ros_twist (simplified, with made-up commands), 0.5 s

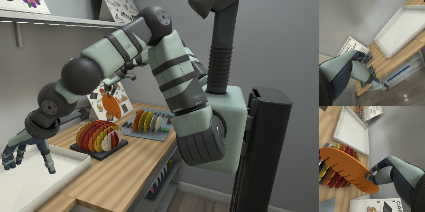R 605 -348 269, 14 -6 -99, 69 73 5, 0, tips 12 33 104, 14 44 105, 5 38 53, -8 36 47. L 439 349 298, 0 0 -100, -100 0 0, 81, tips 13 10 103, 18 -89 104, 3 -89 105, -11 -90 102. Base. Camera 49 712 607, 24 -92 -31, -96 -27 4

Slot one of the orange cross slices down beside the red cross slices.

right_twist: {linear: {x: 0.030, y: 0.082, z: -0.027}, angular: {x: 0.06, y: -0.01, z: 0.70}}
right_gripper: {position: 0.000}
right_thumb: {thumb_x: 0.000, thumb_y: 0.000, thumb_z: 0.000}
right_index: {index_x: 0.000, index_y: 0.000, index_z: 0.000}
right_middle: {middle_x: 0.000, middle_y: 0.000, middle_z: 0.000}
right_ring: {ring_x: 0.000, ring_y: 0.000, ring_z: 0.000}
left_twist: {linear: {x: 0.001, y: 0.000, z: 0.000}, angular: {x: 0.00, y: 0.00, z: 0.00}}
left_gripper: {position: 0.081}
left_thumb: {thumb_x: 0.000, thumb_y: 0.000, thumb_z: 0.000}
left_index: {index_x: 0.000, index_y: 0.000, index_z: 0.000}
left_middle: {middle_x: 0.000, middle_y: 0.000, middle_z: 0.000}
left_ring: {ring_x: 0.000, ring_y: 0.000, ring_z: 0.000}
cmd_vel: {linear: {x: 0.000, y: 0.000}, angular: {z: 0.000}}
